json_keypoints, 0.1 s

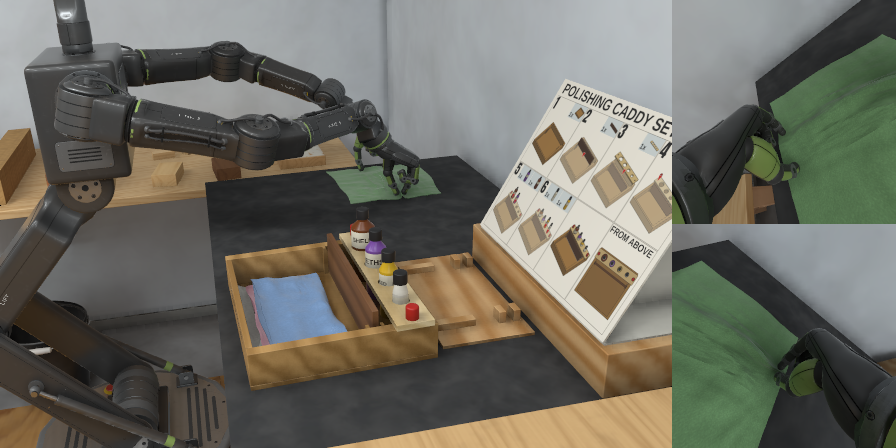R 700 -70 18, -1 6 -100, 100 0 -1, 0, tips 15 37 124, 16 56 125, 6 44 72, -10 41 65, -22 40 58. L 695 150 15, 0 -5 -100, -100 -3 0, 32, tips 15 -14 124, 15 -78 125, 6 -44 74, -9 -40 66, -21 -39 59. Base. Camera 222 -1564 591, 19 90 -39, 97 -23 -5
{"right": {"points": [701.3, -76.7, 138.1, 690.0, -69.9, 18.4, 710.0, -69.9, 18.2], "thumb": [15.0, 37.0, 123.6], "index": [16.5, 56.2, 125.2], "middle": [5.8, 43.8, 72.2], "ring": [-9.8, 40.7, 64.5], "little": [-21.5, 39.6, 57.9]}, "left": {"points": [694.9, 155.8, 134.7, 668.6, 148.9, 15.0, 720.6, 150.5, 14.8], "thumb": [14.7, -14.1, 124.3], "index": [15.1, -78.5, 125.2], "middle": [6.4, -43.8, 74.5], "ring": [-9.5, -39.7, 65.5], "little": [-21.1, -38.8, 59.3]}, "base": [0.0, 0.0, 0.000]}

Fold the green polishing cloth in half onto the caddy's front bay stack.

{"right": {"points": [701.7, -76.3, 138.1, 686.4, -69.5, 18.5, 714.5, -69.4, 18.2], "thumb": [15.0, 30.7, 124.5], "index": [15.5, 62.8, 125.2], "middle": [5.8, 43.8, 74.1], "ring": [-9.9, 40.7, 66.4], "little": [-21.5, 39.6, 58.9]}, "left": {"points": [695.1, 155.1, 130.4, 667.1, 148.2, 10.9, 720.5, 149.7, 10.2], "thumb": [15.7, -15.1, 124.3], "index": [15.7, -81.7, 125.5], "ring": [-9.5, -39.7, 65.6], "little": [-20.9, -38.8, 59.4]}, "base": [-0.1, -0.1, 0.000]}
